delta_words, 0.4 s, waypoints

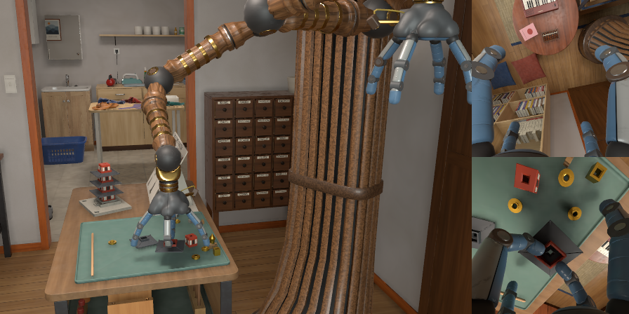R -208 651 1398, 0 100 0, 3 0 -100, 34, tips 0 -27 163, 116 0 177, 0 27 163, -117 0 177. L 392 115 1005, 0 100 0, -72 0 70, 195, tips 0 110 179, 110 0 179, 0 -110 179, -110 0 179. Base. Camera 721, 0 25 97, 100 -1 0

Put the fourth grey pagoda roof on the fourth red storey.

R left 15 up 13 away 23 ccw 2 close 15t500506496i500500500m500492495r501500500 L right 0 B500500500
